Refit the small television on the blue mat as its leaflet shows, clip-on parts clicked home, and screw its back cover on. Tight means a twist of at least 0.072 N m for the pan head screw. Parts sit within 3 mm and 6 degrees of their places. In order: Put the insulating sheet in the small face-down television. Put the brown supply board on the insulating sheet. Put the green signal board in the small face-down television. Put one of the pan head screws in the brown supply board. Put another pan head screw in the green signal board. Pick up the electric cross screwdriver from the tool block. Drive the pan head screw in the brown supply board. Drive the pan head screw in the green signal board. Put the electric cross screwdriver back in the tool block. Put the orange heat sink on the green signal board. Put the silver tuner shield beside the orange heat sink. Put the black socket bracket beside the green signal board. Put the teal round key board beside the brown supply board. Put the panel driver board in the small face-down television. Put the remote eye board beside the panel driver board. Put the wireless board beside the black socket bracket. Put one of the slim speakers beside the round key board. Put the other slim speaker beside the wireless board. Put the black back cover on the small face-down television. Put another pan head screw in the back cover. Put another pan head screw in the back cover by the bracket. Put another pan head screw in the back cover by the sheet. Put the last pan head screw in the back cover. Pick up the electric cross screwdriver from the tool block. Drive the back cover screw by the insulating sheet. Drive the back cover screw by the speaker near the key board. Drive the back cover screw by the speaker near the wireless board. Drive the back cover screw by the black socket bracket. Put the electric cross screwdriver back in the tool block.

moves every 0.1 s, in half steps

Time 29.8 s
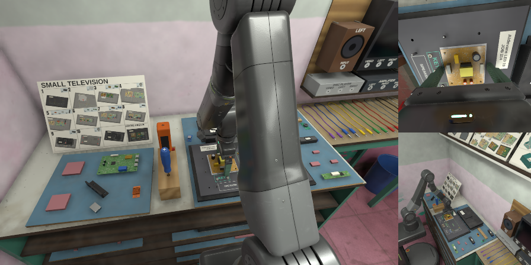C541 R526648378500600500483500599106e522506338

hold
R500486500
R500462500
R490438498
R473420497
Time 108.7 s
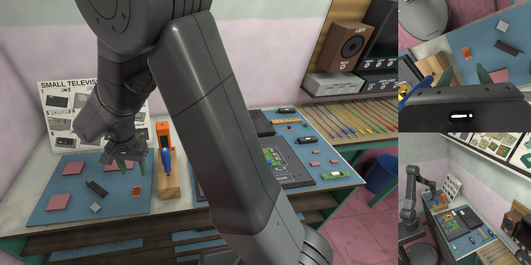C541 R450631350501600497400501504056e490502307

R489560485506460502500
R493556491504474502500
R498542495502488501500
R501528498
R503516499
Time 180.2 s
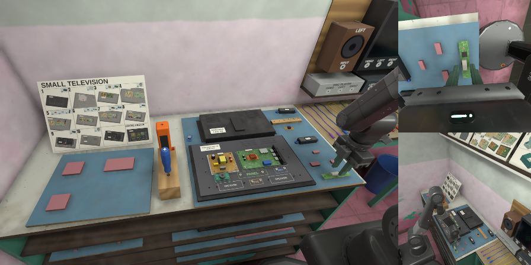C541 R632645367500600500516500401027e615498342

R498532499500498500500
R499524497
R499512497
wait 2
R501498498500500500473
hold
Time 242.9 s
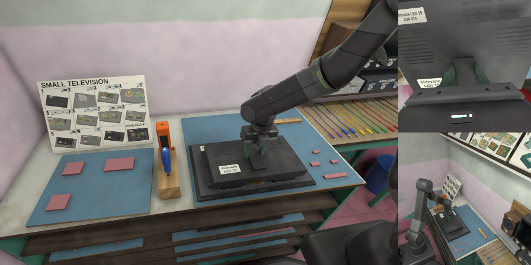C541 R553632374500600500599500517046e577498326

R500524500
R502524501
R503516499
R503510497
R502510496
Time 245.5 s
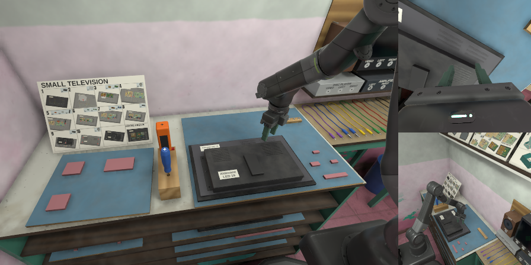C541 R576633404499600499571501570051e586504343

R566498581501450498500
R566500581503452499500
R567500579502452501500
R567498579500450500500
R567498579501450498500
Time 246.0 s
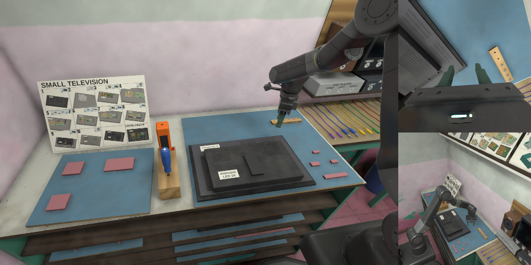C541 R593634427500600499532501595051e594511357

R565498579503452499500
R565498579502452501500
R566500581500452500500
R559510572501456498500
R545526553503466499500
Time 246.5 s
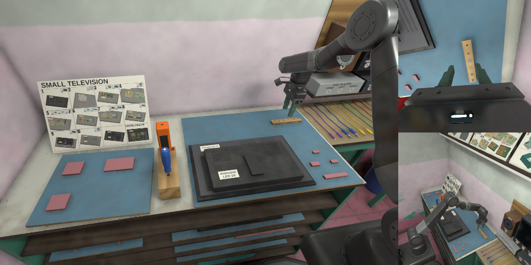C541 R610635448500600499490501599051e603523370

R526536532502480501500
R510536513502492501500
R502526501
R499516497501500498500
R498508499
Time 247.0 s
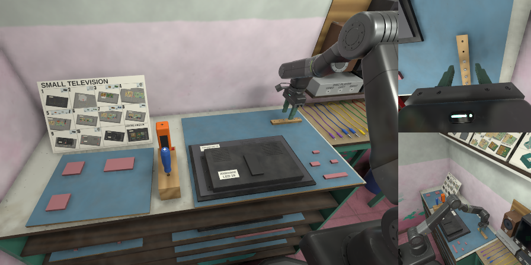C541 R612643451500600500483500599051e604530376

hold
hold
hold
R501498498
hold
R499498497
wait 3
R499498497500500500470
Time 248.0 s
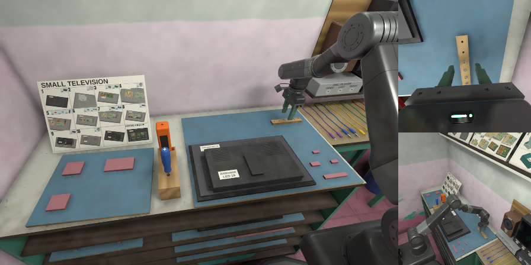C541 R612643451500600500484500599051e604530376

hold
hold
hold
hold
hold
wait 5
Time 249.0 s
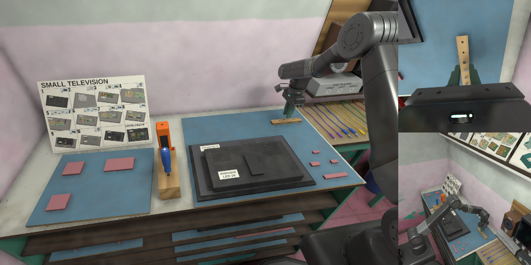C541 R612643451500600500484500599021e604530376

R501514498
R499528497
R499530497
R499520497
R501508498
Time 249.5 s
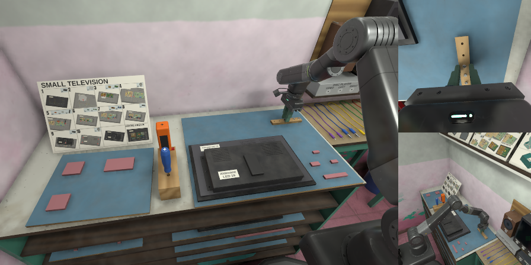C541 R611649451500600500484500599021e603533378

R501502498
hold
hold
R499498497500500500479
hold
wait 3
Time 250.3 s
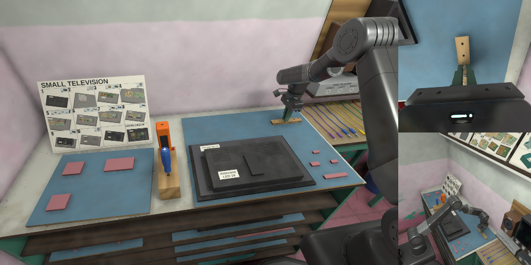C541 R611649451500600500484500599008e603533378

hold
R501494498
R501476498
R501454498
R500438496
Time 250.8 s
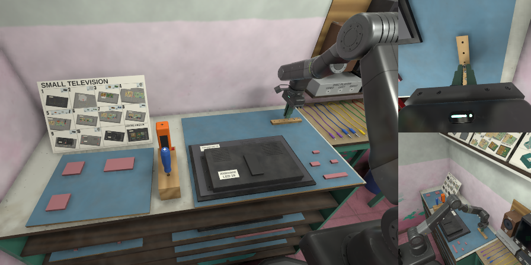C541 R612643451500600500484500599008e604531376

R498432488
R492442462
R488460430
R486480408
R484494398
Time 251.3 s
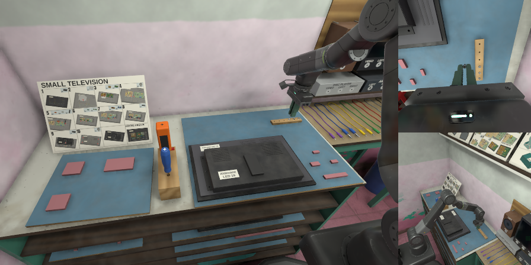C541 R609632435500600500484500599008e603516364

R481500395
R481498393
R481498393
R483498394
R483498394
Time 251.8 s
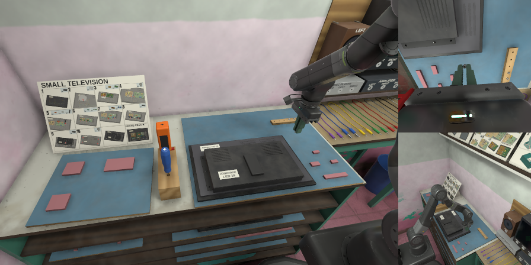C541 R605632406500600500484500599008e601503348

R481498393
R481500393
R483500394
R483498394
R484500396
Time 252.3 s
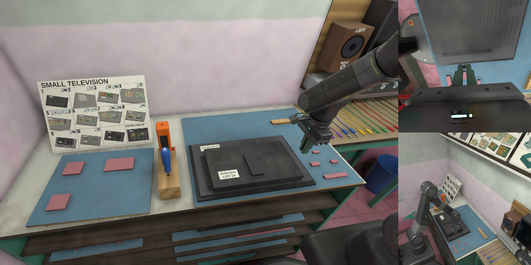C541 R601632377500600500484500599008e600494332

R486512408
R489524426
R493532458
R497532486
R501524498
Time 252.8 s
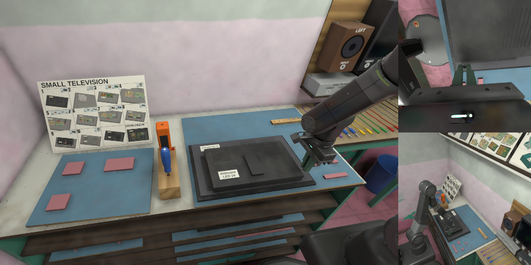C541 R599639365500600500484500599008e596494330

R501514498
hold
R500500500
hold
hold
R501500498
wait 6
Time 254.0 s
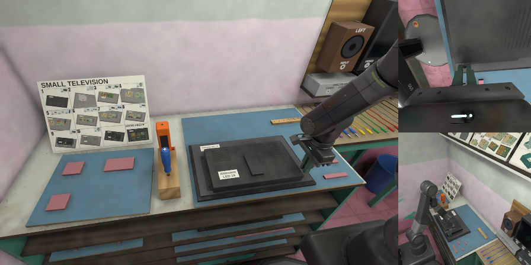C541 R599640365500600500484500599008e595495332

R503512499
R503524499
R501524498
R501518498
R501514498
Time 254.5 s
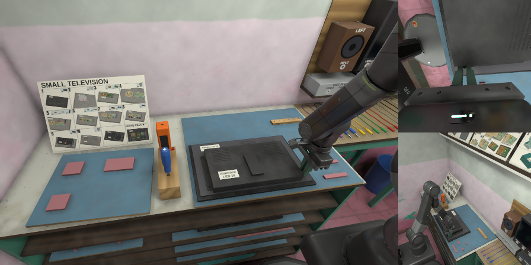C541 R599645364500600500484500599008e593498337

R500510500
R501506498
hold
hold
R501500498500498500513
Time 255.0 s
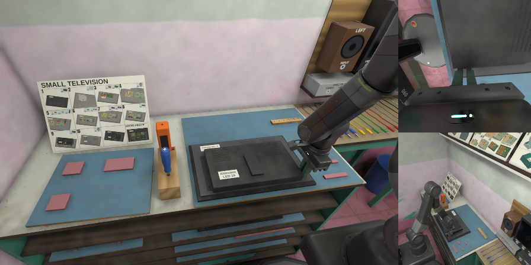C541 R599647365500600500484500599008e592499339

hold
R501500498500500500500
hold
hold
hold
R503494499
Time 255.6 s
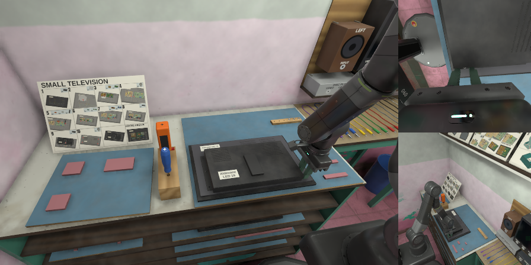C541 R599647364500600500483500599021e592499339

R503486499
R504474500
R506464500
R513454516
R520448545
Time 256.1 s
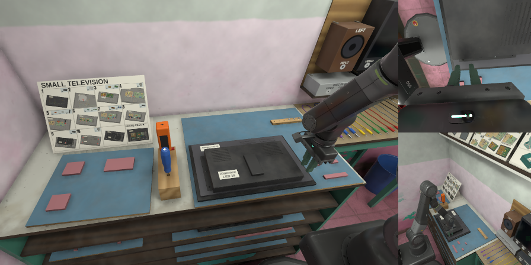C541 R601638367500600500483500599021e597495331

R525458575
R526480595
R523496607
R522500609
R522500609
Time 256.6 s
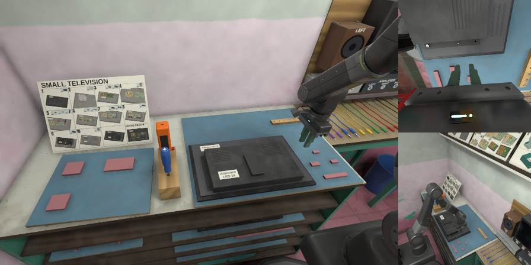C541 R607634394500600499483501599021e602498340

R523498607
R523498607
R523498607
R523500607
R523500607
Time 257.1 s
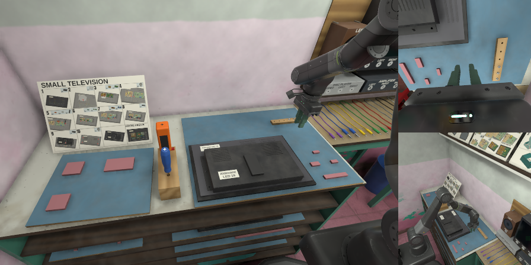C541 R613634424500600499483501599021e605509357

R523498607
R523498607
R521508597
R516522582
R512532555
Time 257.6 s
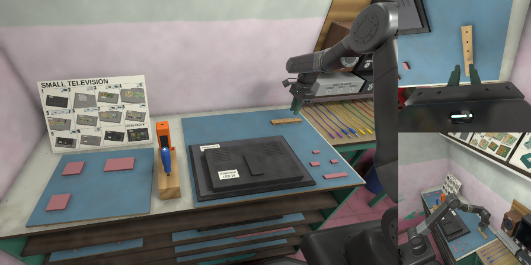C541 R618637450500600499483501599021e607525373

R505538524
R499532502
R497520497
R499508497
hold
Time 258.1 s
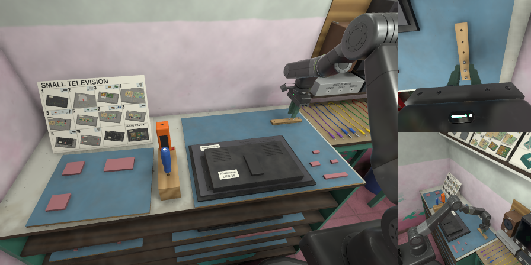C541 R618643452500600500483500599021e607531377

hold
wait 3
R499514497
R499528497
R499530497
R501520498
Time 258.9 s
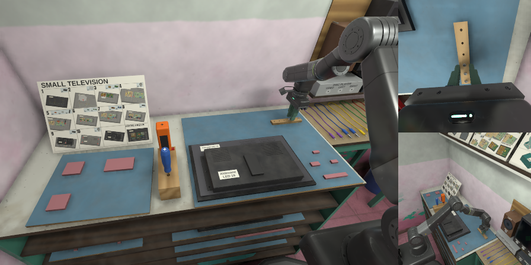C541 R618648452500600500483500599021e607533378

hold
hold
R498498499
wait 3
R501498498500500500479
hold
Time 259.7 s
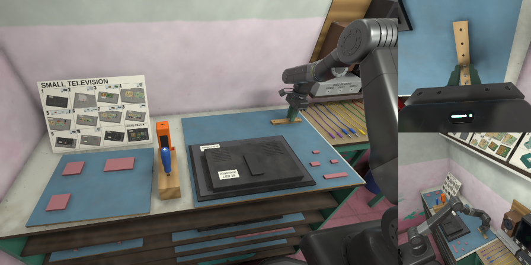C541 R618649452500600500483500599021e607534379

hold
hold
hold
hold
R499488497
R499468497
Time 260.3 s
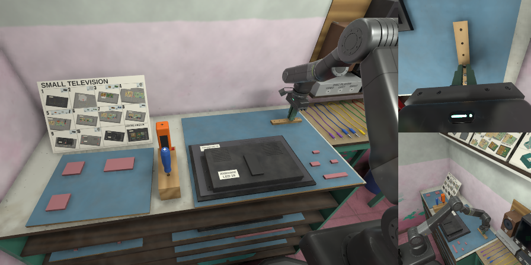C541 R618648452500600500483500599008e607534379

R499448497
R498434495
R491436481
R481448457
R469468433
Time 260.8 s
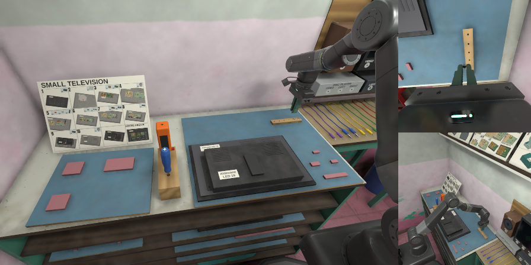C541 R615633446500600500483500599008e606523371

R461484417
R456496408
R455498406
R455498406
R456498406
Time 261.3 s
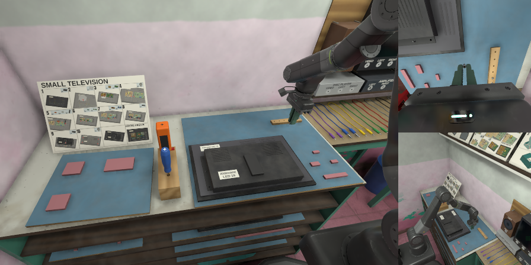C541 R604632421500600500483500599008e601509356

R456500406
R456500406
R459506416
R467520432
R480530455
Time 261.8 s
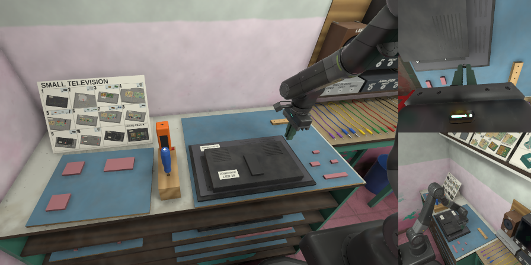C541 R594635399500600500483500599008e595502344

R491532479
R498526495
R501518498
hold
R501502498
